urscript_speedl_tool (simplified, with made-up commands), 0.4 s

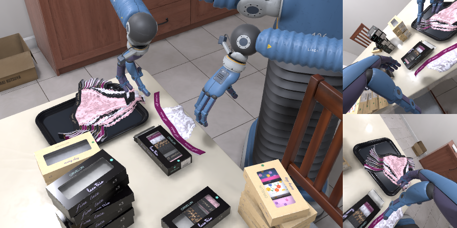R -129 836 1031, 22 95 -22, -68 31 66, 84, tips 15 -8 141, 24 91 142, 6 91 142, -9 31 70. L 122 834 936, 10 99 12, 80 -15 58, 116, tips 15 27 139, 23 -111 142, 6 -111 142, -10 -112 137. Camera 1016, -2 68 74, 100 2 0

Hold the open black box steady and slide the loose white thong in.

halt
